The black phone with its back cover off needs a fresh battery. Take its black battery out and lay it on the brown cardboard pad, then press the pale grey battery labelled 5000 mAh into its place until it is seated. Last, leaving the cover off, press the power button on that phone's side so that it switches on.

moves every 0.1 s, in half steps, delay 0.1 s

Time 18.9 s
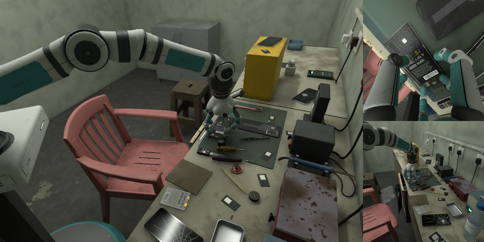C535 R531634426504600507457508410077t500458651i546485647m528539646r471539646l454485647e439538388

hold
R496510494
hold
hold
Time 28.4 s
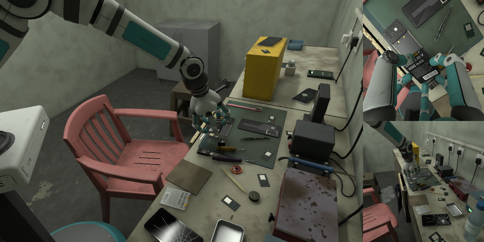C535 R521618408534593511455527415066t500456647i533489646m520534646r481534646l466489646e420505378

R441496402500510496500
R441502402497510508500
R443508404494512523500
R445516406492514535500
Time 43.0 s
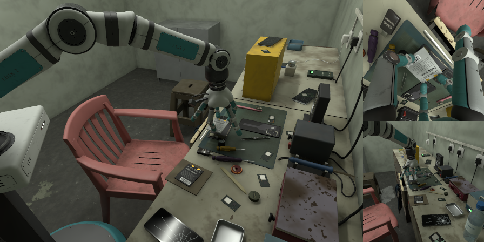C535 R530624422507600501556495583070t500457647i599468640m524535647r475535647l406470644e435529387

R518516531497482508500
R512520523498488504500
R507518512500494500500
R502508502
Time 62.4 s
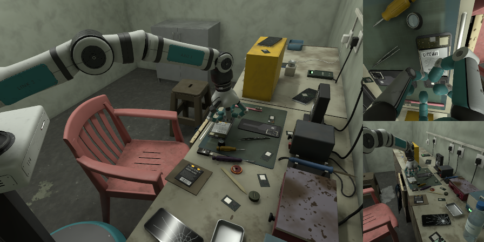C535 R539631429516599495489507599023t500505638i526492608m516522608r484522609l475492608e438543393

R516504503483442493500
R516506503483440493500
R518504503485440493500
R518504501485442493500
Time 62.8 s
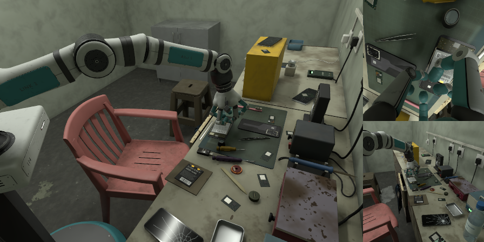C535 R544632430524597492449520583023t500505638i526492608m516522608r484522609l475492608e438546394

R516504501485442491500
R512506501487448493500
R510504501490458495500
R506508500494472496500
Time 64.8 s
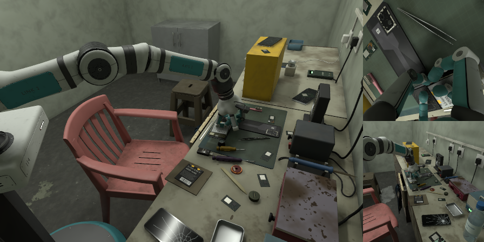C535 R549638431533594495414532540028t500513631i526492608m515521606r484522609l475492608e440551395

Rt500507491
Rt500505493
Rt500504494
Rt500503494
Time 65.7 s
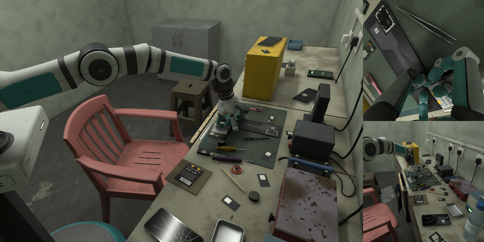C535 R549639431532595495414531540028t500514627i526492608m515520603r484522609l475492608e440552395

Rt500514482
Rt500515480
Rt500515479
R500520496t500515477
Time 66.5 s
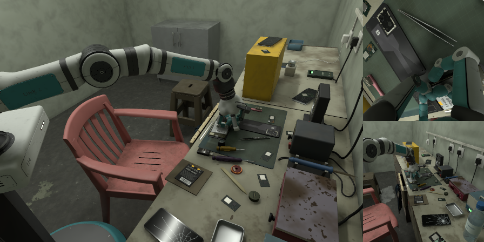C535 R550639431532595495414531540039t500529605i526492608m516521605r484522608l475492608e440553394

R503470492t500490517
R491452491501500490500t500490516
R477444490503500486500t500494509
R467440486507500483500
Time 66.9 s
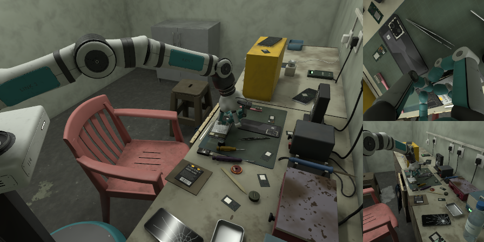C535 R550632429537593495416535541033t500519622i526492608m516522608r484522609l475492608e439545393

R459440483507500481500t500499502
R455438481507500481500
R451436481509500479500
R450436479509500479500
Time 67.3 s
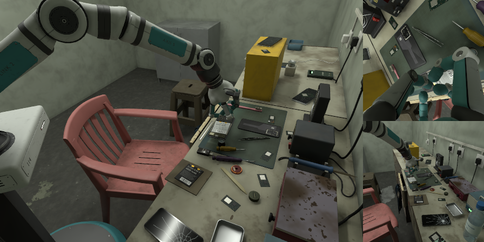C535 R542618426550587501421545543032t500517625i526492608m516522608r484522609l475492608e429520390

R461450485505500484500
R475470490503500490500
R490488495
hold
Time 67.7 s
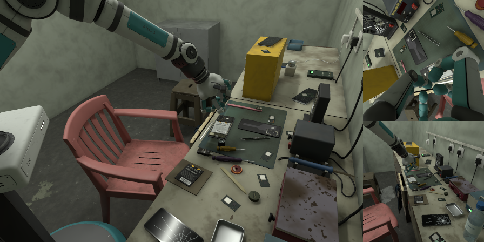C535 R535609424559581504427551545032t500517625i526492608m516522608r484522609l475492608e419506385

hold
hold
Rt500499501i500500501m500500501l500500501
Rt500487512i503499512m502503512r498503511l496499512
Rt500454527i519494531m512516531r488516531l481494531
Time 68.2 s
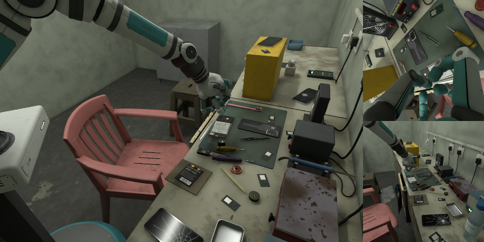C535 R535609424559581504427551545031t500516626i526491609m516522609r484522609l474492609e419506386

Rt500423525i544486537m527537537r473538537l456485537
Rt500418510i552483524m532545524r468545524l447483524
Rt500443498i537488508m523532508r477532508l463488508
Rt500467493i521493499m513518499r487518499l479493499
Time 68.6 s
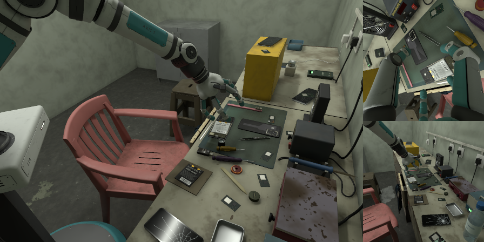C535 R535609424559581504427551545143t500425651i577475648m548566648r452566648l423475648e419506386

hold
Rm502503499
hold
hold
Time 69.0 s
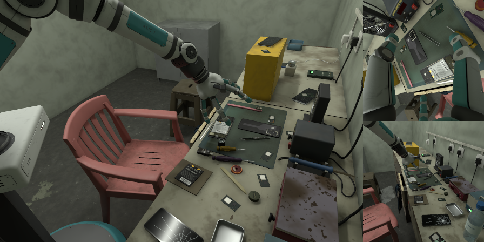C535 R535609424559581504427551545158t500411647i586472647m553573647r447573647l414472647e419506386

hold
hold
hold
hold
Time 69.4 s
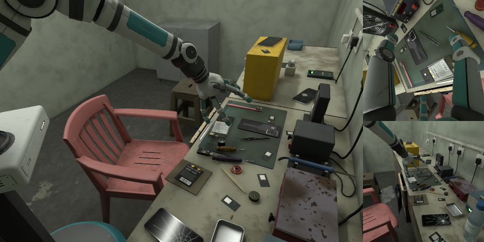C535 R535609424559581504427551545158t500410647i586472647m553573647r447573647l414472647e419506386

hold
hold
hold
hold
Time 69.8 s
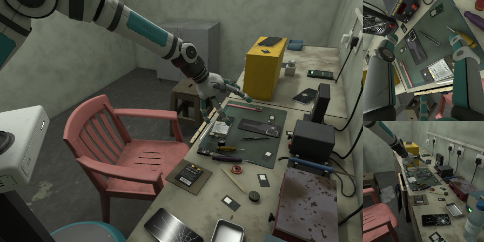C535 R535609424559581504427551545158t500410647i586472647m553573647r447573647l414472647e419506386

done
